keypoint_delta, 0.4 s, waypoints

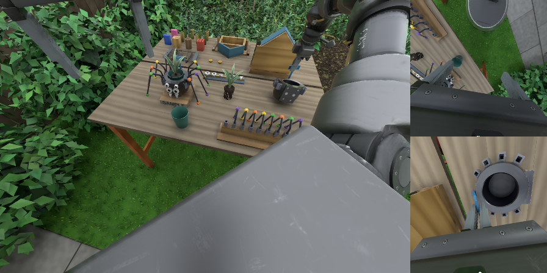R 453 401 679, 2 100 6, -24 7 -97, 7. L -153 119 231, 0 100 0, -86 0 -51, 110. Base. Camera 554, 0 84 54, 100 0 0

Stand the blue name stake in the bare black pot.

R504500499495502481497498494 L502500502500500500500501500 B500500500
